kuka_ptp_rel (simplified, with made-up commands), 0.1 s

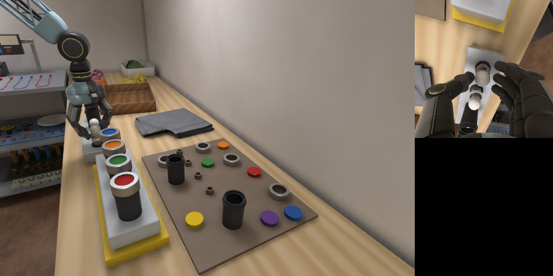R joints -36 51 -53 123 -113 -43 -19, 588 -68 914, 0 0 -100, -70 71 0, 41, tips 0 -33 176, 30 30 178, 0 31 178, -30 30 178. Torso joints 584. Camera -123 -554 1279, 88 9 -46, 11 -99 2

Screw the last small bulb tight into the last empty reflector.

PTP_REL {A1 1.34, A2 -1.08, A3 1.69, A4 0.00, A5 -1.28, A6 1.28, A7 -8.89}
GRIP(40.1)
